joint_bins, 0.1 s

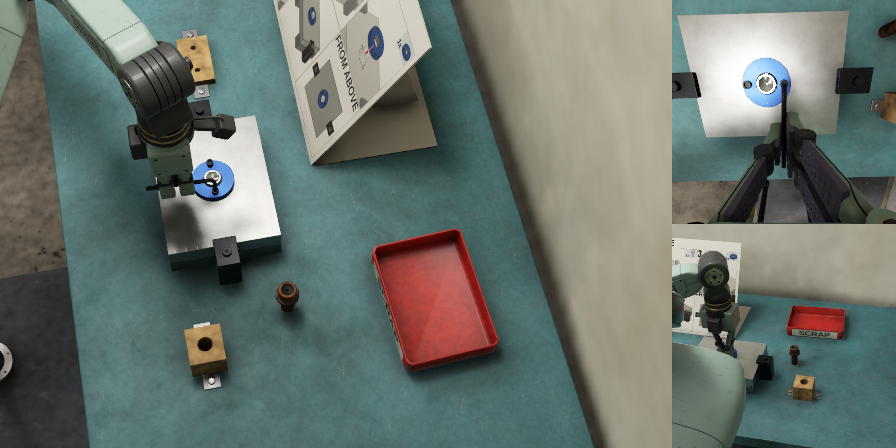R joints -67 108 57 124 56 105 -65, 547 -7 111, 0 -1 -100, -3 -100 1, 4. Torso joints 520. Base. Camera 552 -738 1443, 13 42 -90, 98 -21 4

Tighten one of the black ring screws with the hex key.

124 128 129 127 129 128 168 0 128 128 128 128
